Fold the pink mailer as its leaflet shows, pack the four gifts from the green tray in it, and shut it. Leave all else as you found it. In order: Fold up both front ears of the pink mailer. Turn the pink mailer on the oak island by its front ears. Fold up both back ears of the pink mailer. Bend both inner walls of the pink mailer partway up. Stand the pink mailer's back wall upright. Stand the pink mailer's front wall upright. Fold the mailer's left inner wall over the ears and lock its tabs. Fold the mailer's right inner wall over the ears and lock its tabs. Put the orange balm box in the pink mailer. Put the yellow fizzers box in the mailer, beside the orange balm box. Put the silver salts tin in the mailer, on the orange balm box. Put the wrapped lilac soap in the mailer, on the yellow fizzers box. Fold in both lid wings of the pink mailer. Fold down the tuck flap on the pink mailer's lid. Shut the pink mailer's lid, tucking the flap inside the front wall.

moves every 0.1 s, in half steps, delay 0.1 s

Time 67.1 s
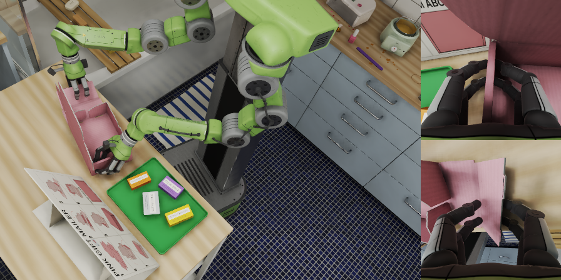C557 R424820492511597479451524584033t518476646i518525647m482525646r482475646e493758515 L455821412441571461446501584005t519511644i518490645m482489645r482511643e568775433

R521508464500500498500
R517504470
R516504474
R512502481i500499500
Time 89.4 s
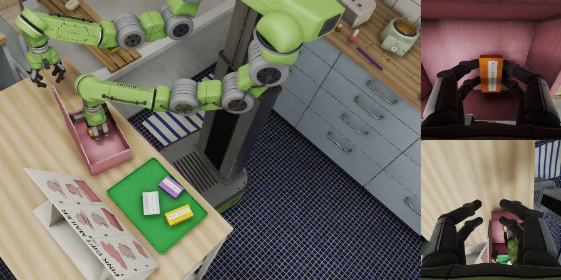C557 R404783477501600500586500551031t518477646i518523646m482524647r482476646e472744506 L446821451500600500449500586034t518525646i518475646m482475646r482526646e523754448

hold
L504502500
hold
hold
hold
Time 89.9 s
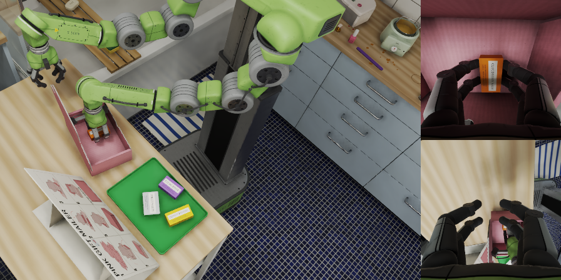C557 R405783477501600500586500551031t518477646i518523646m482524647r482476646e472744506 L446822451500600500449500586034t518525646i518475646m482475646r482526646e524755448

Lt500492498i500511497m500510497r500489497
Lt500497499i500504499m500504499r500496499
Lt500501500i500499500m500499500r500501500
Lt500501500i500499500m500499500r500501500
Lt500502500i500498500m500498500r500502500
Lt500502500i500498500m500498500r500502500
Lt500504500i500496500m500496500r500504500
Lm500496500
Lt500503500i500497500r500502500
Lm500498500
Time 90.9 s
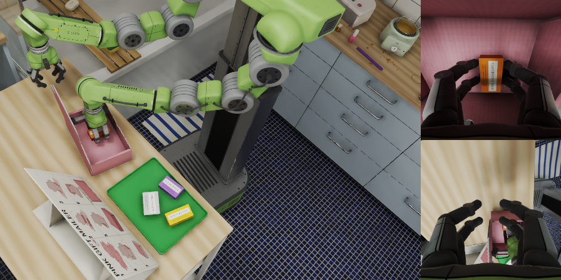C557 R405783477501600500586499551031t518477646i518523646m482524647r482476646e472744506 L446823451500600500449500586044t518530646i518470646m482470646r482531646e524755448

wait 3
L502496500m500499500
L502494500
hold
hold
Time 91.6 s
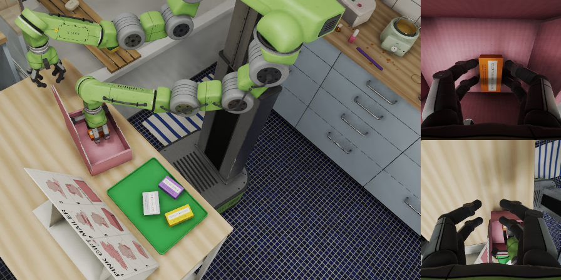C557 R405783477501600500586499551031t519477646i518523646m482524647r482476646e472744506 L446822451500600500449500586047t518532646i518468646m482468646r482532646e523755448

L504498500
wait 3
L506456501t500506500i500494500m500494500r500506500
L508414501t500512500i500488500m500489500r500512500
L510392501500496500500t500515500i500485500m500485500r500515500
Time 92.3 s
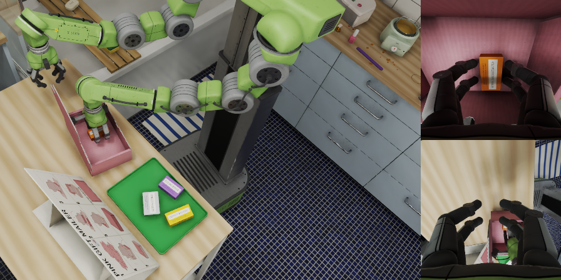C557 R404783477501600500586499551031t519477646i518523646m482524647r482476646e472744506 L446819451500600500449500586049t518533646i518468646m482467646r482532646e524754448

L522404494500488500500
L545436464500458500500
L572472433500426498500
L588494414502406498500
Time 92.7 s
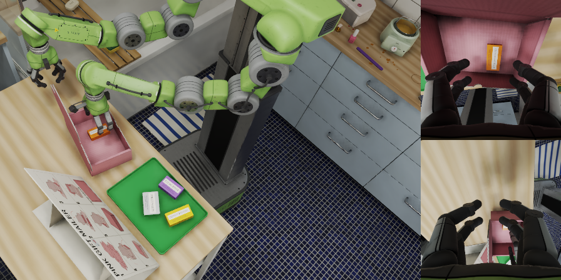C557 R405783477501600500586499551031t519477646i518523646m482524647r482476646e472744506 L449802450499600500444499583077t518547646i518454647m482454646r482546646e528750447

L592498409500400498500
L594500409500400498500
L592500411500402498500
L592500411500402498500
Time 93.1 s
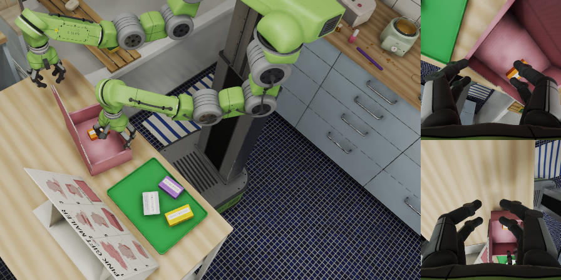C557 R405783477501600500586499551031t518477646i518523646m482524647r482476646e472744506 L468800431499600500403499524079t518548646i518453646m482453646r482547646e543757441

L592500411500400498500
Re498502498 L592500411500400498500e557504489
L592504409500400498500
L592508409500400498500
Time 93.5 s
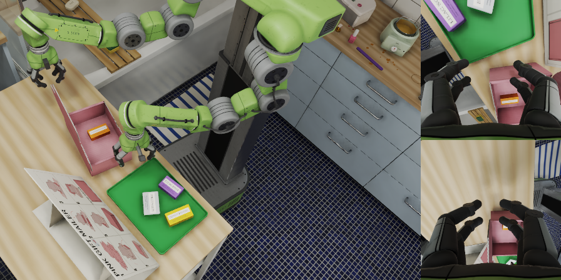C557 R405783477501600500586499551031t519477646i518523646m482524647r482476646e472744506 L484800415499600500407499464079t518548646i518453646m482453646r482547646e556761438

L592516411500400498500
L590518411500400498500
L588520414500402498500
L587520416500404498500
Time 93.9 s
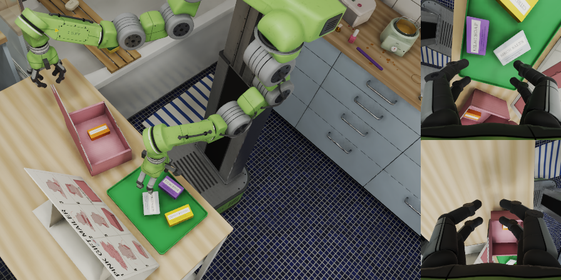C557 R405783477501600500586500551031t518477646i518523646m482524647r482476646e472744505 L504803395499600501459500409079t518548646i518453646m482453646r482547646e565764437

L583520420500408498500
L583520422498410498500
L576516427498416498500
L550510453500446498500
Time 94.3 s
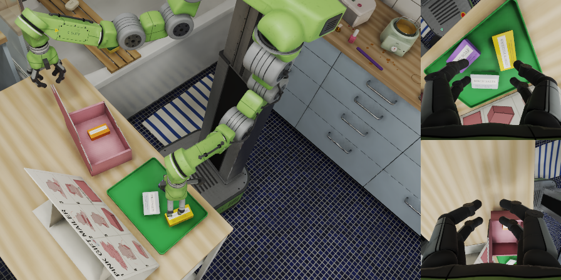C557 R405783477501600500586500551031t519477646i518523646m482524647r482476646e472744505 L519806380499600501516501401079t518548646i518453646m482453646r482547646e568769434

L522504482500478498500
hold
L500498502
L500502502t500496500i500503500m500503500r500497500
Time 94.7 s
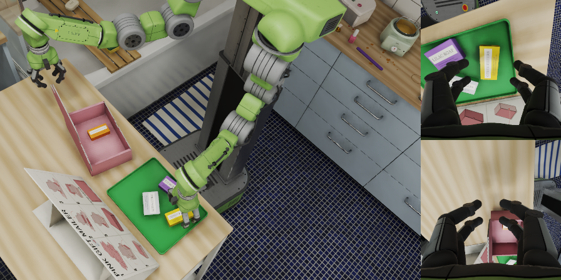C557 R405783477501600500586500551031t519477646i518523646m482524647r482476646e472744505 L527809372500600501546501411079t518548646i518453646m482453646r482547646e569770432

L496524502t500494500i500505500m500506500r500494500
L494546503i500505500
L496550502t500495500i500505500m500506500r500494500
L500540500t500495500i500505500m500505500r500495500
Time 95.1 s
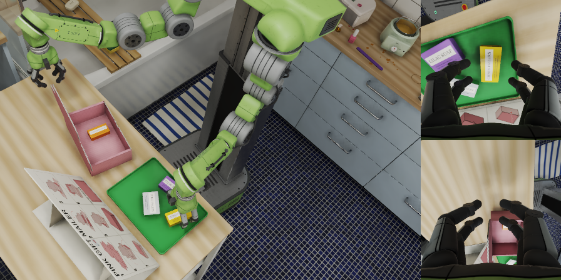C557 R405783477501600500586500551031t518477646i518523646m482524647r482476646e472744505 L526813372500600500546500411070t518543646i518457646m482457646r482543646e569772433

L502534502t500495500i500505500m500505500r500495500
L502530502t500495500i500505500m500505500r500495500
L502520502t500495500i500505500m500505500r500495500
Lt500495500i500505500m500505500r500495500
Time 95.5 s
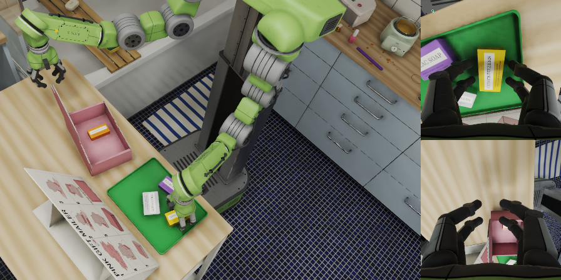C557 R405783477501600500586500551031t519477646i518523646m482524647r482476646e472744505 L526821372500600500546500411059t518537646i518462646m482462646r482537646e570775434

Lt500495500i500505500m500505500r500495500
Lt500495500i500505500m500505500r500495500
Lt500495500i500505500m500505500r500495500
Lt500495500i500505500m500505500r500495500
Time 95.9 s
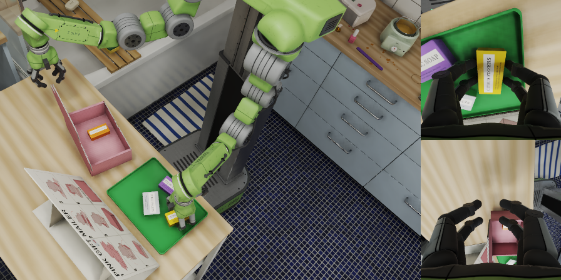C557 R405783477501600500586500551031t518477646i518523646m482524647r482476646e472744505 L526822372500600500546500411047t518531647i518467646m482468646r482532646e570776434

Lt500495500i500505500m500505500r500495500
Lt500499500i500501500m500501500r500499500
Lt500496499i500507499m500507499r500494499
Lt500492498i500513497m500513497r500488497
Lt500489497i500516496m500516496r500485496
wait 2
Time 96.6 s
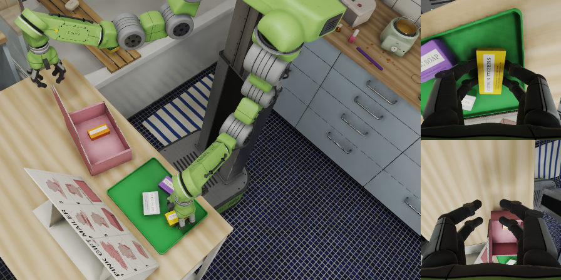C557 R405783477501600500586499551031t518477646i518523646m482524647r482476646e472744505 L526822372500600500546500411040t518527647i518471647m482472646r482528646e570776434

hold
hold
hold
L500498502
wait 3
L502462502
L498430504
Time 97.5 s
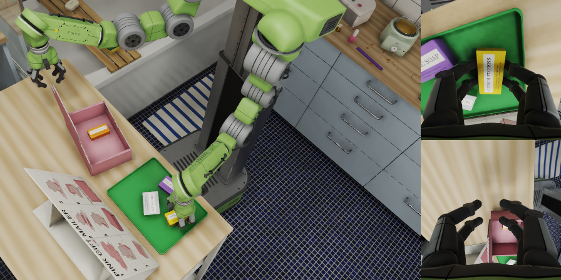C557 R405783477501600500586499551031t518477646i518523646m482524647r482476646e472744505 L526822373500600500546500411039t518527647i518471646m482472646r482527646e570776434

L480424520
L456438542
L432452564500498500500
L419462578
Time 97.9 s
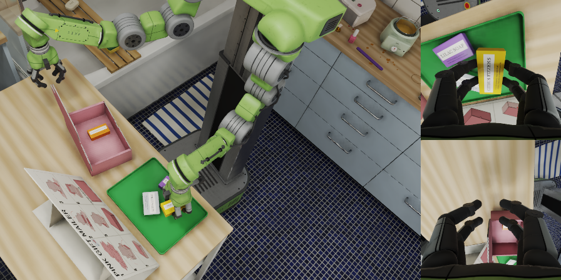C557 R405783477500600500586500551031t519477646i518523646m482524647r482476646e472744505 L520808378500600500546500411039t518527647i518472646m482472646r482527646e568771433

L411468584
L411470582502498500500
L411470582502496502500
L415472582
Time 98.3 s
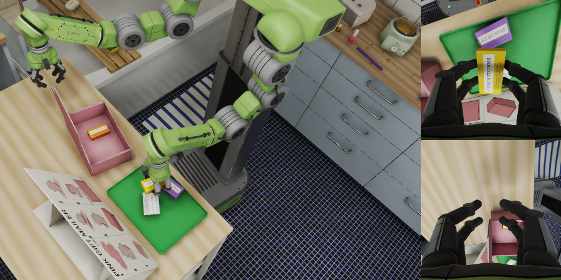C557 R405783477501600500586499551031t518477646i518523646m482524647r482476646e472744505 L502802395501600500548499412039t518527647i518472646m482472646r482527646e563767435

L421480576500498502500
L426488571
L430494567502498502500
L431496563502498502500
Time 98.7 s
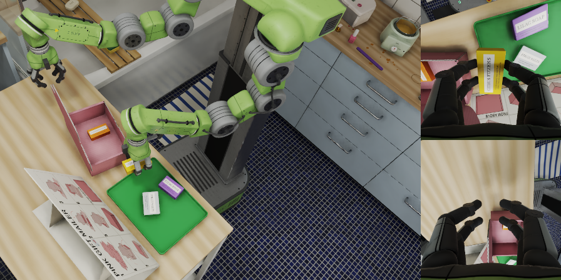C557 R405783477500600500586500551031t519477646i518523646m482524647r482476646e472744505 L487798408501600499549499413039t518527647i518472646m482472646r482527646e554764436

L433498562500498502500
L433498562500498502500
L433498562
L433498562502498502500
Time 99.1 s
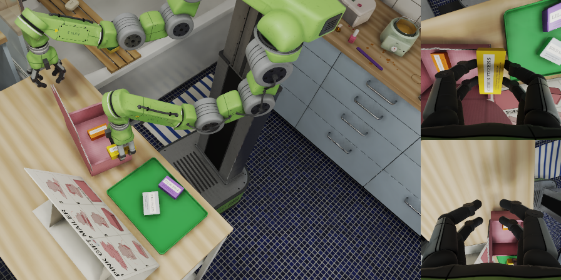C557 R405783477500600500586500551031t518477646i518523646m482524647r482476646e472744505 L473798421501600499550499413039t518527647i518472646m482472646r482527646e543763438

L433496562
L439496558500498502500
L461496538
hold
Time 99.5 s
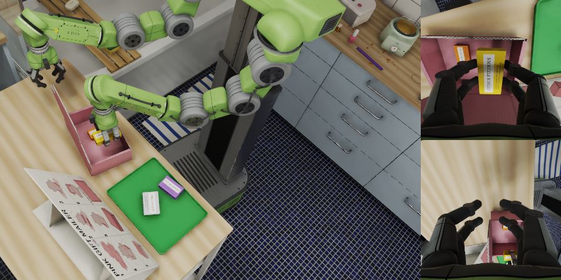C557 R404783477501600500586500551031t519477646i518523646m482524647r482476646e472744506 L458798435501600499551499414039t518527647i518472646m482472646r482527646e531762441

hold
hold
L504498498
hold
